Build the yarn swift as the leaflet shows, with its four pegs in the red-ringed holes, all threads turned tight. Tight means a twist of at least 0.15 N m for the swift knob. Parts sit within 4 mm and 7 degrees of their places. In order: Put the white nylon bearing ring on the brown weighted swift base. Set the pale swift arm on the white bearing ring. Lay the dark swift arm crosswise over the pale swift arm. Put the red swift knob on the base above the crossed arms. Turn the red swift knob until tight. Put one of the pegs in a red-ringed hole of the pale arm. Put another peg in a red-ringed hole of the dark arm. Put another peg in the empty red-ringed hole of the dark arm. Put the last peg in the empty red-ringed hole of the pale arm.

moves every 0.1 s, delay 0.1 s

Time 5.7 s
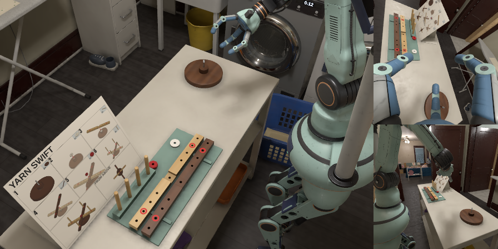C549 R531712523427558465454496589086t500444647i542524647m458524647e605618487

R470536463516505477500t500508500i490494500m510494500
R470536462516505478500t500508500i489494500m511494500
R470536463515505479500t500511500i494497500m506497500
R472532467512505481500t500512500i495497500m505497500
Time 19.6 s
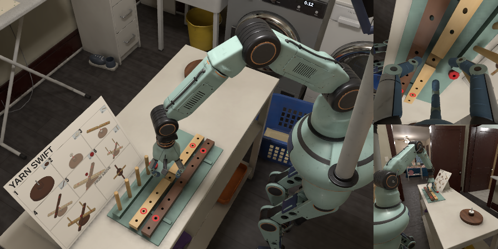C549 R485771437500600500415500553060t500461648i533519646m468518646e549652455

R500494499
hold
R500500500
hold
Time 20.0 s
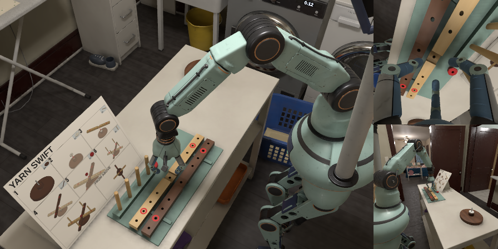C549 R485769437500600500415500553059t500462647i533519646m468518646e549651455

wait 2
R500506500
R499513501
R499520501
R499525501
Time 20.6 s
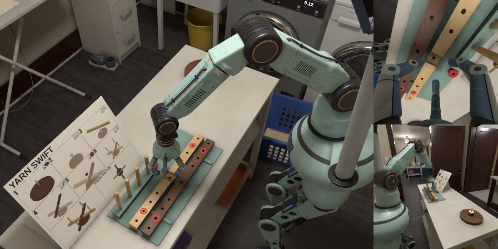C549 R485774437500600500415500553059t500462647i533519646m468518646e547654454

R499527501
R499525500
R500519500
R500519500
